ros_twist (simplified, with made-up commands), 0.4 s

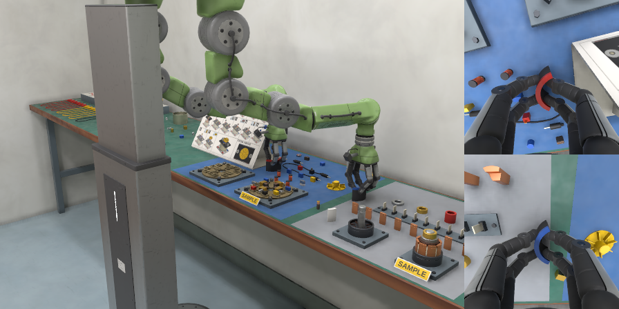R 530 -346 42, 0 0 -100, 0 100 0, 5, tips 19 -12 146, 18 9 146, -18 8 146, -18 -13 146. L 514 43 40, 0 1 -100, 26 97 1, 4, tips 17 10 145, 18 -10 145, -18 -10 146, -18 11 145. Base. Camera -737 -1246 641, 60 74 -30, 78 -63 -2

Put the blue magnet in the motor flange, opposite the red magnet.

right_twist: {linear: {x: -0.001, y: -0.002, z: 0.016}, angular: {x: 0.00, y: 0.00, z: 0.00}}
right_gripper: {position: 0.000}
right_thumb: {thumb_x: 0.000, thumb_y: 0.000, thumb_z: 0.000}
right_index: {index_x: 0.000, index_y: 0.000, index_z: 0.000}
right_middle: {middle_x: 0.000, middle_y: 0.000, middle_z: 0.000}
right_ring: {ring_x: 0.000, ring_y: 0.000, ring_z: 0.000}
left_twist: {linear: {x: 0.000, y: 0.000, z: 0.016}, angular: {x: 0.00, y: 0.00, z: 0.00}}
left_gripper: {position: 0.000}
left_thumb: {thumb_x: 0.000, thumb_y: 0.000, thumb_z: 0.000}
left_index: {index_x: 0.000, index_y: 0.000, index_z: 0.000}
left_middle: {middle_x: 0.000, middle_y: 0.000, middle_z: 0.000}
left_ring: {ring_x: 0.000, ring_y: 0.000, ring_z: 0.000}
cmd_vel: {linear: {x: 0.000, y: 0.000}, angular: {z: 0.000}}
